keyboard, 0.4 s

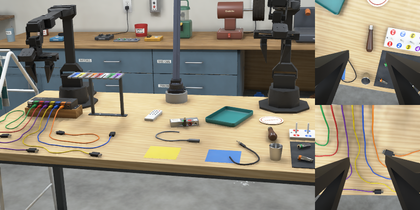R -460 427 1721, 1 100 3, 99 -1 -15, 44. L 391 354 1584, -5 100 4, 99 5 -13, 45. Camera 627, -1 30 95, 100 4 0

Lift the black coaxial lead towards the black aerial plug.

R> d45 r22 s14 i2 q2 l10 x12 L> a18 f24 s27 e21 j2 x21
